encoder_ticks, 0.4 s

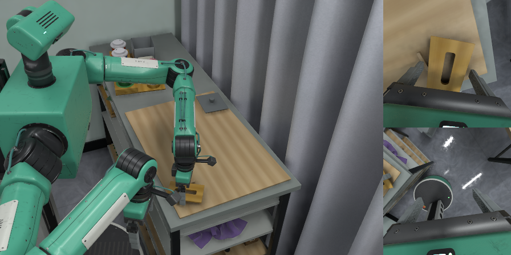R joints 122 85 -102 136 -74 102 -114, 356 -374 259, -1 0 -100, -23 -97 0, 110. L joints 80 11 -98 102 78 -83 80, 475 -58 36, 0 0 -100, -20 -98 -1, 101. Torso joints 626. Base. Camera 450 -998 1080, 4 78 -63, 100 -4 1
3435,3016,883,3598,1210,3204,748,110,2961,2179,938,3203,2938,1105,2956,101,626,0,0,2048

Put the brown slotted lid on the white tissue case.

3435,3016,882,3598,1210,3204,748,110,2961,2178,938,3203,2939,1104,2956,76,626,0,0,2048
